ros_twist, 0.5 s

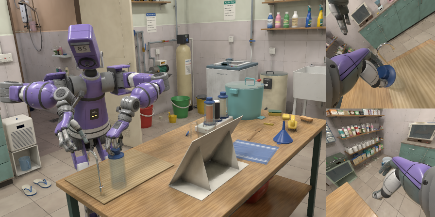R 654 -262 320, 46 34 -82, 60 -80 0, 63, tips 15 8 124, 24 86 125, 6 86 125, -10 40 66. L 515 -69 192, 0 0 -100, -34 94 0, 41, tips 15 -19 124, 24 -75 125, 6 -75 125, -10 -40 66. Base. Camera 1702 -518 742, -82 50 -28, 53 85 -5

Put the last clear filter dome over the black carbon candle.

right_twist: {linear: {x: 0.000, y: 0.000, z: 0.000}, angular: {x: 0.00, y: 0.00, z: 0.00}}
right_gripper: {position: 0.063}
right_thumb: {thumb_x: 0.000, thumb_y: 0.000, thumb_z: 0.000}
right_index: {index_x: 0.000, index_y: 0.000, index_z: 0.000}
right_middle: {middle_x: 0.000, middle_y: 0.000, middle_z: 0.000}
right_ring: {ring_x: 0.000, ring_y: 0.000, ring_z: 0.000}
left_twist: {linear: {x: 0.000, y: 0.000, z: 0.000}, angular: {x: 0.00, y: 0.00, z: 0.00}}
left_gripper: {position: 0.023}
left_thumb: {thumb_x: 0.001, thumb_y: -0.022, thumb_z: -0.006}
left_index: {index_x: -0.002, index_y: 0.009, index_z: -0.003}
left_middle: {middle_x: 0.000, middle_y: 0.007, middle_z: -0.003}
left_ring: {ring_x: 0.000, ring_y: -0.001, ring_z: -0.006}
cmd_vel: {linear: {x: 0.000, y: 0.000}, angular: {z: 0.000}}
